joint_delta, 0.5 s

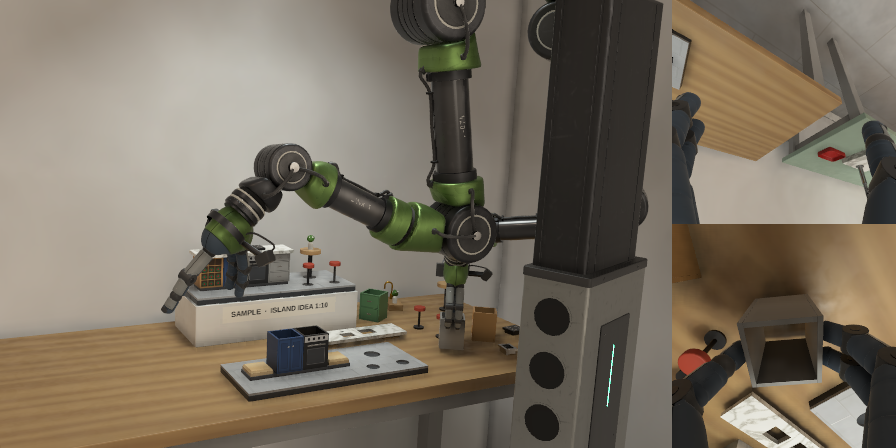R joints -20 -30 111 -40 -73 -96, 288 -217 80, 0 0 -100, -58 82 0, 54, tips 0 -36 145, 12 35 147, -12 35 146. L joints 66 -17 131 -6 -69 -137, 262 540 274, 40 7 -91, -17 98 0, 126, tips 0 75 145, 12 -74 147, -12 -74 147. Torso joints 837. Base. Camera -629 1223 580, 66 -73 -17, -73 -68 4

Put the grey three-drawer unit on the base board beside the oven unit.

R362643445579124885483t500523494i500481496m500481496 L501500500500500500500 B500500500
